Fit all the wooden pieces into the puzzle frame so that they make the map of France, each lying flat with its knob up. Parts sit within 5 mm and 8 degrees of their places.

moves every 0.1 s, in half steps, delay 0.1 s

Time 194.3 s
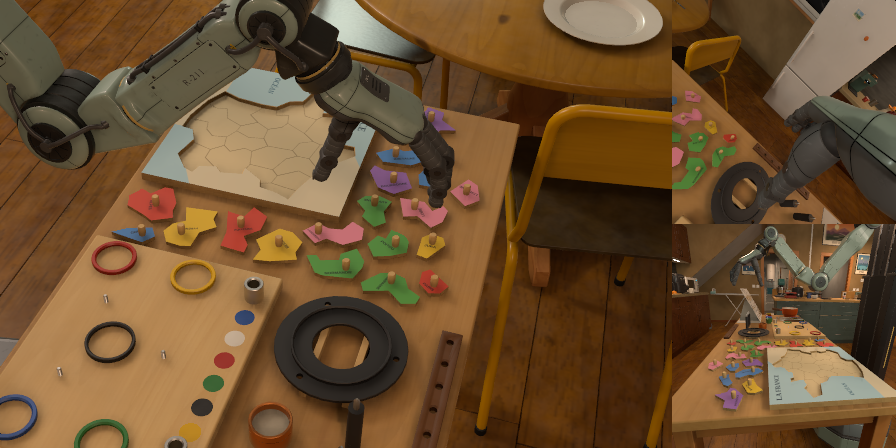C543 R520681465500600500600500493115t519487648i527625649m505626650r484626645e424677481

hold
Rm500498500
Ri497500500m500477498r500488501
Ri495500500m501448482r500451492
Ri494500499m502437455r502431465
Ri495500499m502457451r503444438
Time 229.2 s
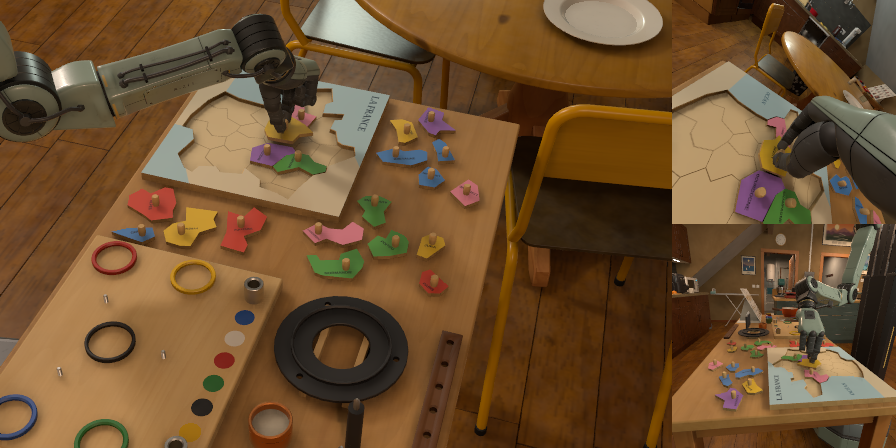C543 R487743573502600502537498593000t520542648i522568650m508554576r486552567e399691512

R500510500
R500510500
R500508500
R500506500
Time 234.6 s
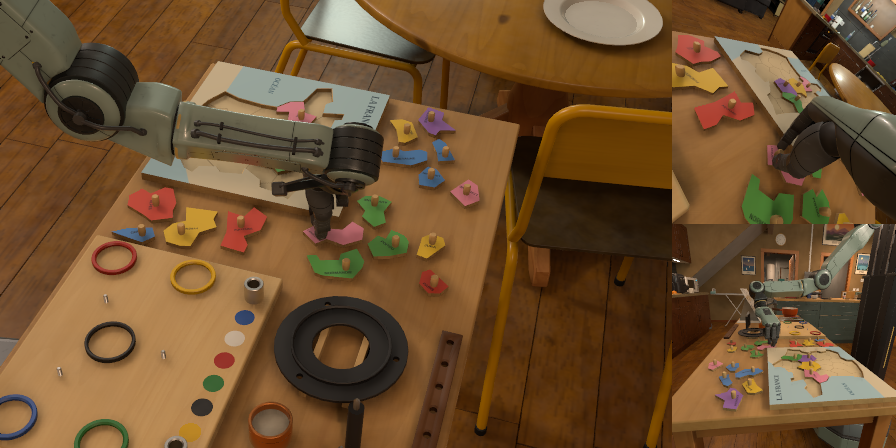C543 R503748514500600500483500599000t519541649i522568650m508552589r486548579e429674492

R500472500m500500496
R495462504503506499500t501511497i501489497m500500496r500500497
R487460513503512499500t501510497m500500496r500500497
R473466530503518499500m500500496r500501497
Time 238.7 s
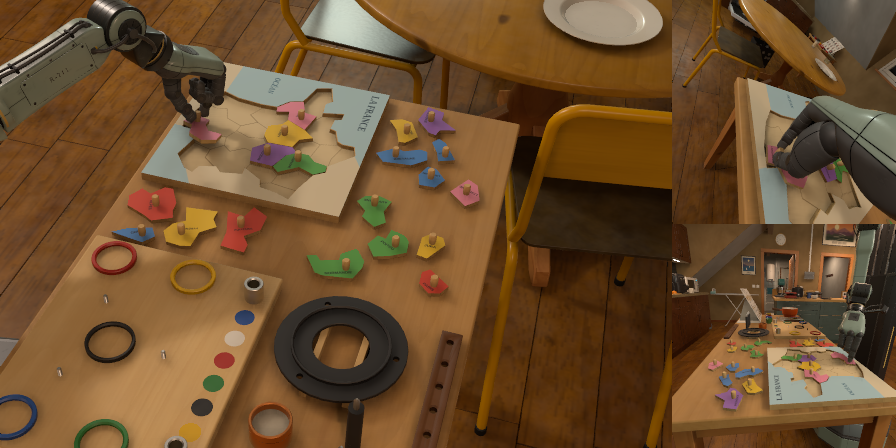C543 R449745580506600500579496561000t521544648i522570651m508554575r486551568e364698498

hold
R497500498
R498492496500498500500
R498490496509486497500
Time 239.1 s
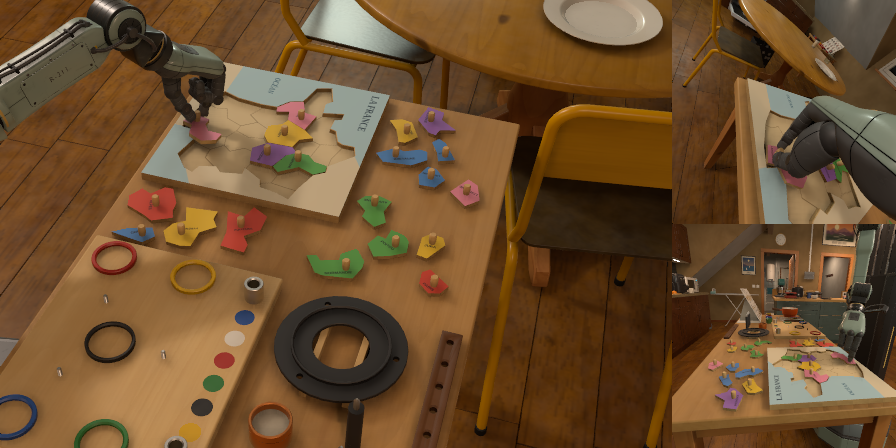C543 R449744579506600500579496561000t521543648i522569651m508554575r486551568e363698497

R497492493519474493500
R497492491524470492500t500509498i502488496
R498492492523472494500
R499498494514484497500
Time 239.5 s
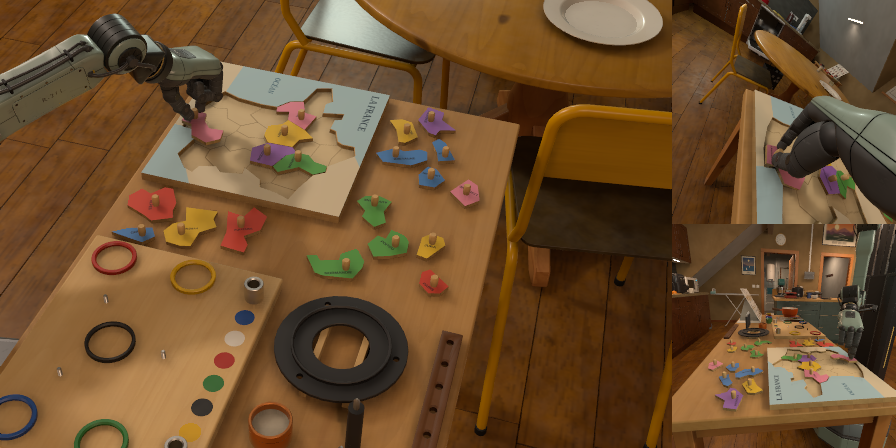C543 R448742578509598517564481575000t521541649i522567651m508554575r486551568e357698493

hold
R500504500
R500502500
hold
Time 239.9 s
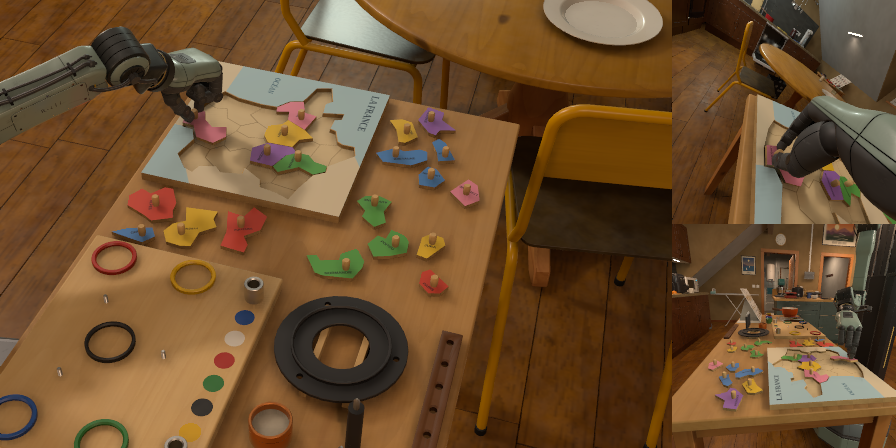C543 R448743578509598519562480576000t520541649i522567651m508554575r486551568e357697493

hold
hold
R501498506486508503500
R505496510472518506500
R507494512473518504500
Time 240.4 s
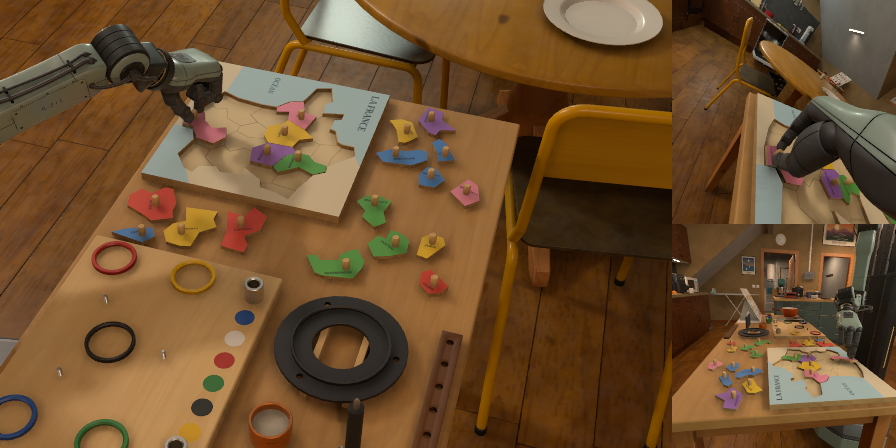C543 R448742579508599512565486574000t520541649i522567651m508554575r486551568e361698495

R504500505486510503500
R500504500
R498506499
R498508499
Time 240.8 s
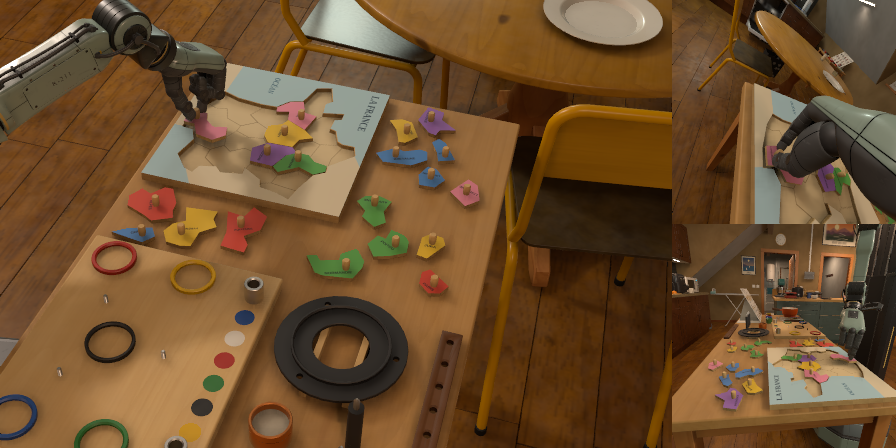C543 R449743579506600502571494571000t520541649i522567651m508554575r486551568e363698497

R500512500
R500512500t501511496i501490496
R500508500
R500504500
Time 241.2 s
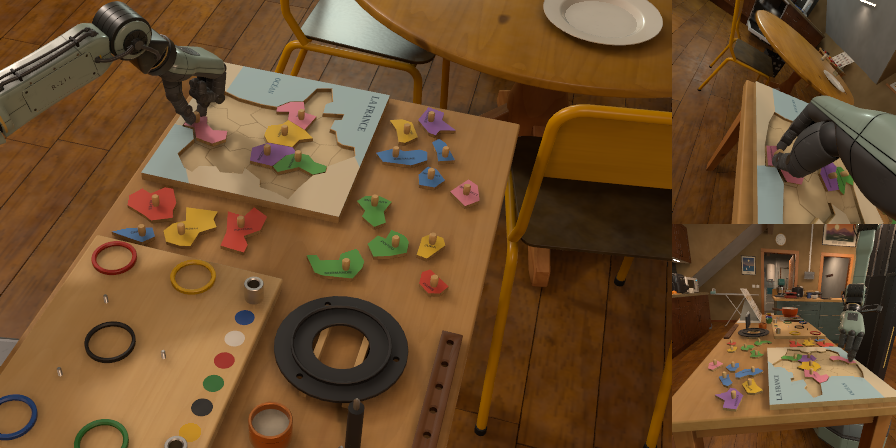C543 R449745579506600502571494571000t520542649i522567650m508554575r486551568e363698497

R500502500
hold
hold
hold
hold
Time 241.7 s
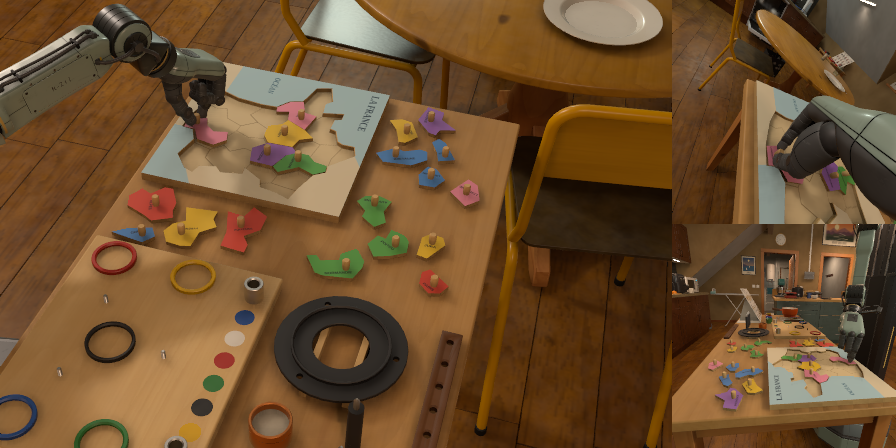C543 R449746579506600502570494571000t519542648i522567650m508554575r486551568e363698497

R500500500498506499500t501506498i501494498
R497498501498512499500t500501500i500499500
R497498501500508500500t500499500i500501500
hold
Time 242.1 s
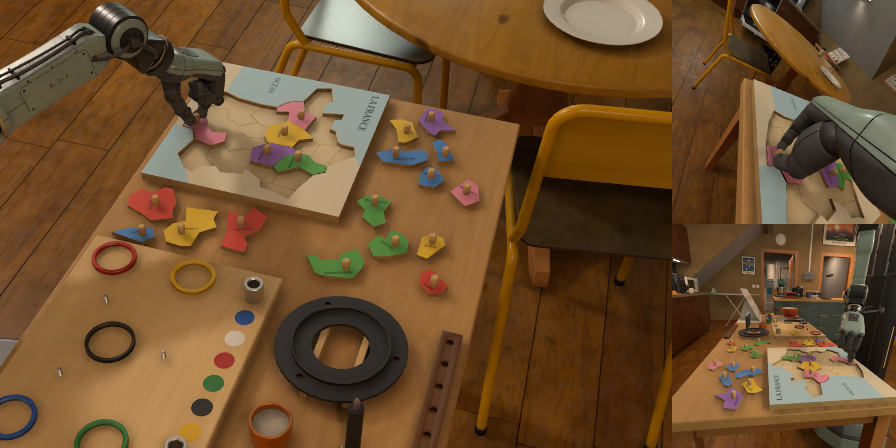C543 R448745579507600502574494567002t519540649i522569651m508554575r486551568e362698497

Ri500501500
Rt500499500
Rt500496500i499504500
Rt500494500i499507499m500500502r500498505
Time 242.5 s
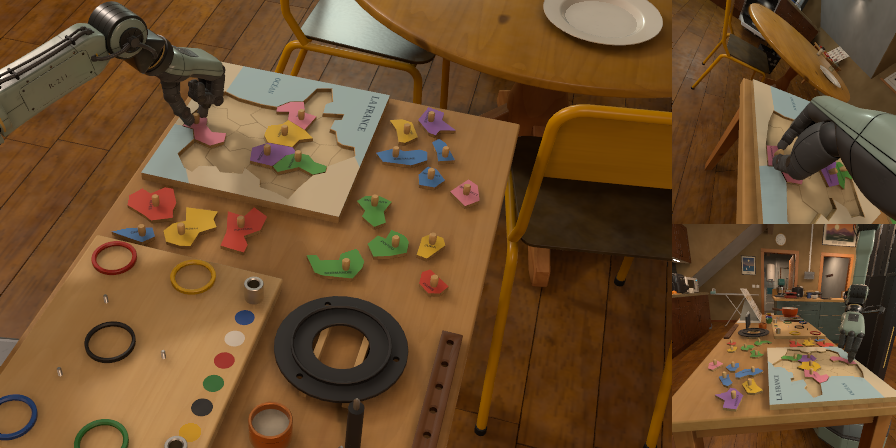C543 R448745579507600502574494567005t519538648i521570651m508554575r486551568e362698497

Rt500496500m500497506r500499506
Rt500499500m500496508r500499506
R500496500t501502500m500500506r500499506
R500484500m500500505r500499505
